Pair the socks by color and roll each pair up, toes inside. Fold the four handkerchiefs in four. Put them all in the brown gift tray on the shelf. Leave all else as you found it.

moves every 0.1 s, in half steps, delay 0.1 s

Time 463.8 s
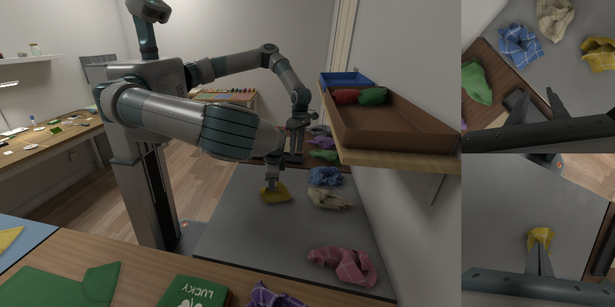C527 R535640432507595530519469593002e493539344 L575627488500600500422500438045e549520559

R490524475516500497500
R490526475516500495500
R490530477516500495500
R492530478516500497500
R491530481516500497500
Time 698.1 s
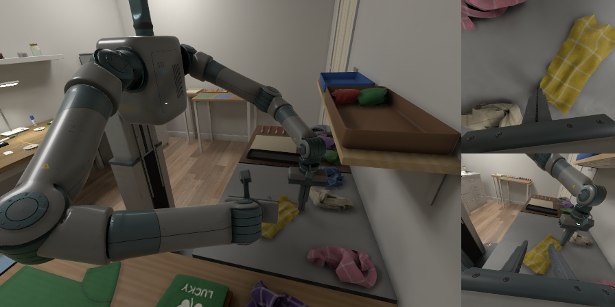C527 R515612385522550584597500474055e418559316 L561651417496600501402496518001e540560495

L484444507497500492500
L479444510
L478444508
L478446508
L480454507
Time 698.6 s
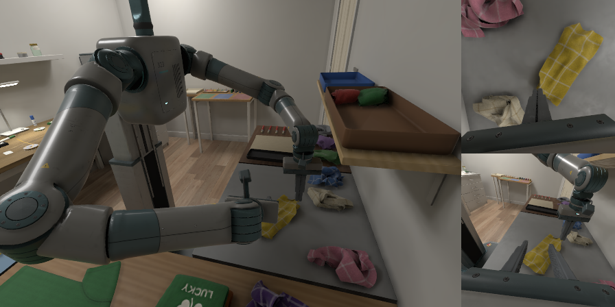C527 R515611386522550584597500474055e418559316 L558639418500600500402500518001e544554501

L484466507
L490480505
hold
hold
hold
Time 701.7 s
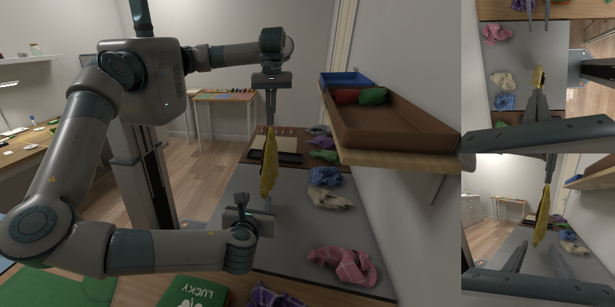C527 R516611386528527592596500471055e415567319 L532567438500600500401500517001e554510520

hold
R500498504
hold
hold
L498498504
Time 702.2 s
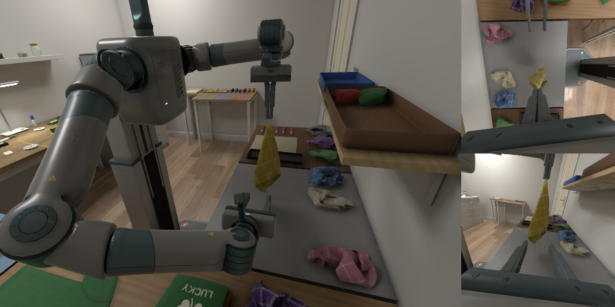C527 R516611387528526592596500471055e415568320 L532564439500600501401500517001e554509520

hold
hold
hold
L498498504
hold
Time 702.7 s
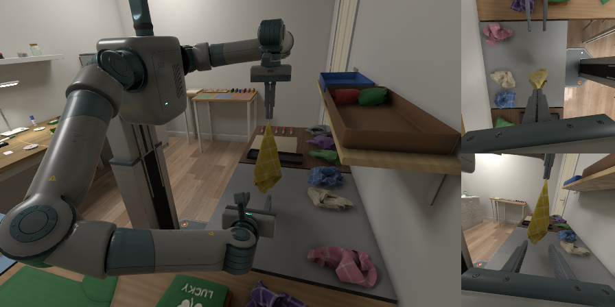C527 R516611387528526592596500471055e415568320 L532564439500600501401500517001e554509520

hold
hold
hold
hold
hold
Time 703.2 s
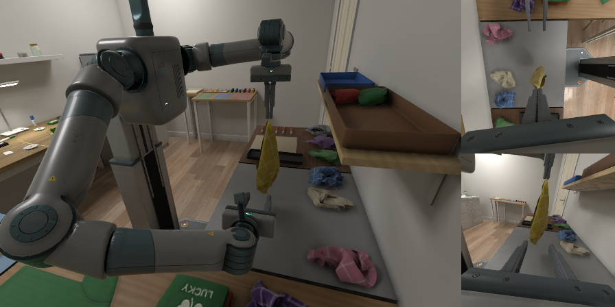C527 R516611387528526592596500471055e415568320 L532564439500600501401500517001e554509520

hold
hold
hold
hold
hold
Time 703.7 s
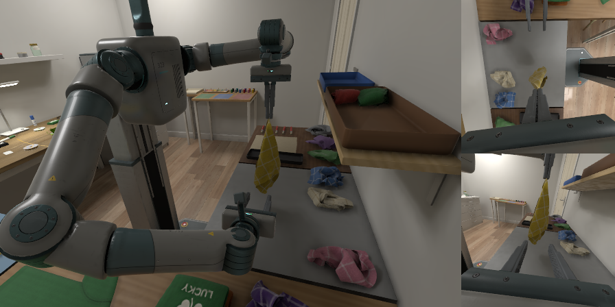C527 R516611387528526592596500471055e415568320 L532564439500600501401500517001e554509520

hold
hold
hold
hold
hold
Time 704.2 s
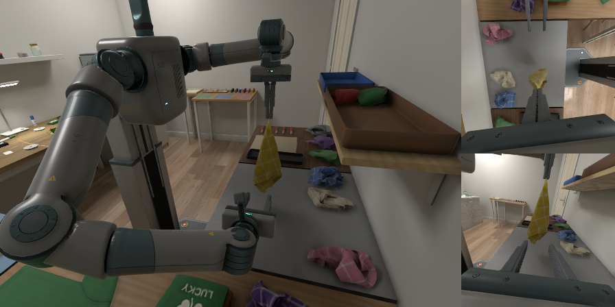C527 R516611387528526592596500471055e415568320 L532564439500600501401500517001e554509520

hold
hold
hold
hold
hold
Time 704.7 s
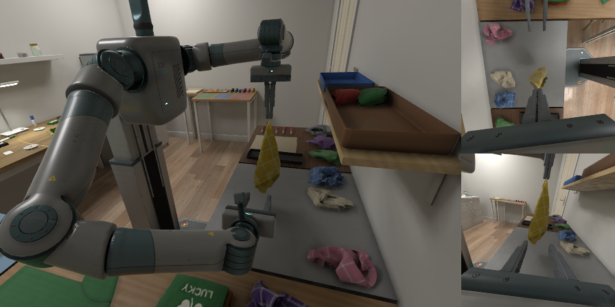C527 R516611387528526592596500471055e415568320 L532564439500600501401500517001e554509520

hold
hold
hold
hold
L498498502500504500500
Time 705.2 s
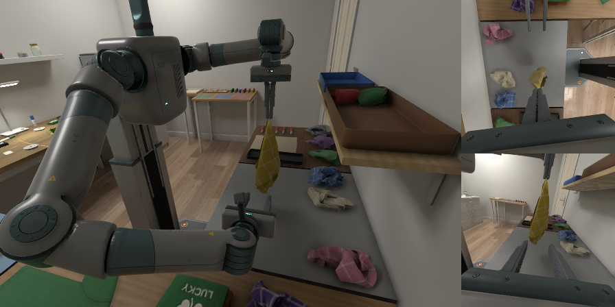C527 R516611387528526592596500471055e415568320 L532564439500600501401500517001e554509520

L498498502500506500500
R498498506 L498498502500512500500
L500500504500516500500
R499498510 L500500504498524500500
R499498510502500498500 L500498504498530500500
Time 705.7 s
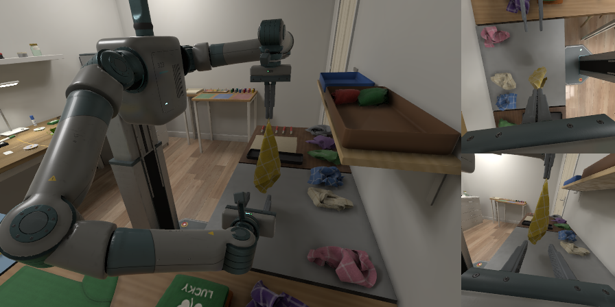C527 R516611387528526592596500471055e415568320 L532564439500600501403500525001e554509520

R499498512 L500498502500536500500
R499498512500500500497 L500498502500538500500
R499498514500500500500 L500498502500540500500
R499498514 L500498502500540498500
R499498514 L500498504500540498500
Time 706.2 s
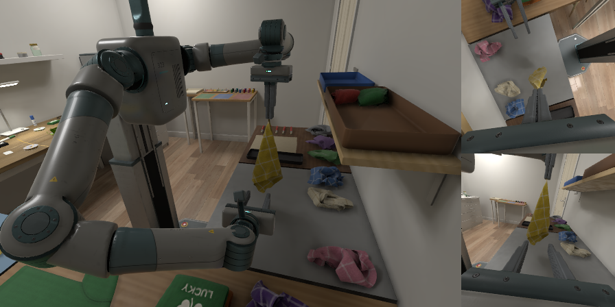C527 R516611390528525592596500471052e415569320 L532564439500600500415500553001e554510520

R499498512 L500498502500542500500
R499500512 L500498502498542500500e500494506
R499500512 L500498502498542500500e498476504
R499498514 L500498504500540500500
R499498514500500500497 L500498504500540500500
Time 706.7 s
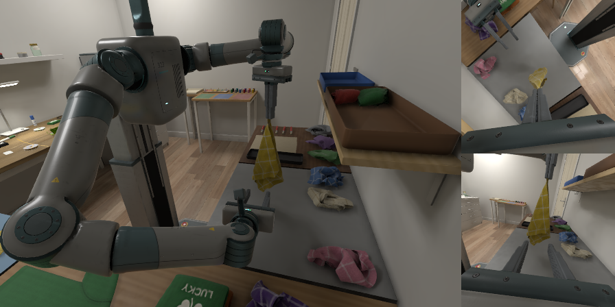C527 R516611392529525592596500470052e415569320 L533564439500600500436500577001e554508521

R499498514 L500498502500540500500
R501500514 L502498502500540500500
R501500514 L502498502500540500500
R499500514 L500498502500542500500
R499498514 L500498502500542500500
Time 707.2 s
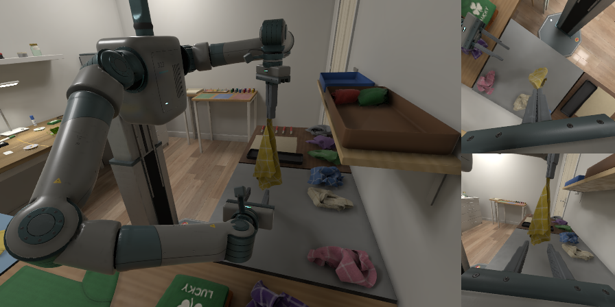C527 R516611395529525592596500470049e416570321 L534564439500600500463500593001e554509521

R497498514 L500498502500540500500
R499498516 L500498502500540500500
R499500516500500500497 L500498502500540500500
R499500516 L500498502500542500500
R499500514 L500498504500540500500
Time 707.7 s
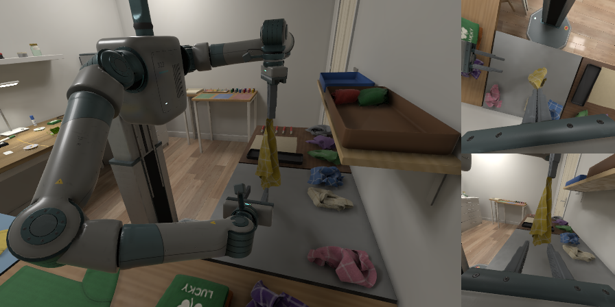C527 R516611397529525592596500470046e416571321 L534564439500600500494500600001e554510520

R499498514 L500498504500540500500
R499498516 L500498502500540500500
R499498516 L500498502500542500500
R499500516 L500498502498542500500
R499500516500500498497 L500500502498540500500
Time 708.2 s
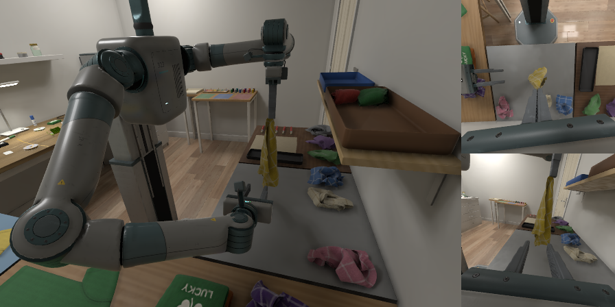C527 R516612400529525592596500470046e417572322 L534564439500600500526500597001e554511520

R499500516 L500500502500540500500
R499498516 L500500502500540500500
R499498516 L500498502500542500500e500498500
R499498516 L500498502500542500500
R501500516 L500498504500540498500
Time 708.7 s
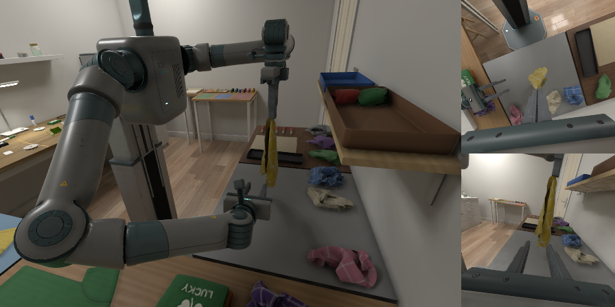C527 R517612404529525593596499471043e417573323 L535564439500600500555500584001e554511520

R501498516 L500498502500540498500
R501498518500500500497 L500498502500540500500
R499498518 L500498502500542500500e500490504
R499500518 L500498502500542500500e498472502
R499500516 L500498502500540500500
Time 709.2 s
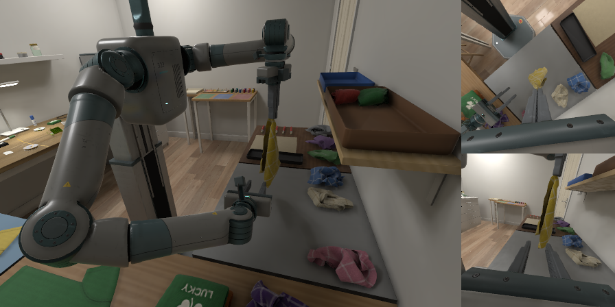C527 R517612407529525593596500470040e418574323 L535564439500600500578500563001e554509521

R499500516 L500498502500540500500
R501498516 L500498502500538500500
R501500516 L500498504498536500500
R499500514 L500498504498530500500
R499498510 L498498504500524500500
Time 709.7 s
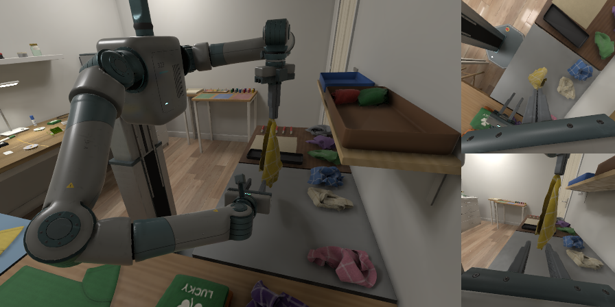C527 R517612410529525593596500470040e419575324 L536564439500600500592500538001e554509521

R499498508 L498498502500516500500
R498498506 L498498500500510500500
hold
hold
L498498504
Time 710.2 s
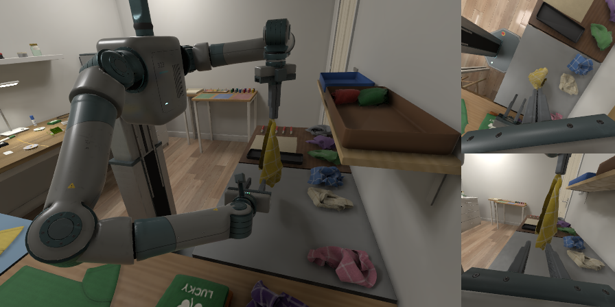C527 R517612411529525593596500471040e419575324 L536564438500600500595500531001e554509521

hold
hold
hold
L498498502500502500500
R498498502498502500497
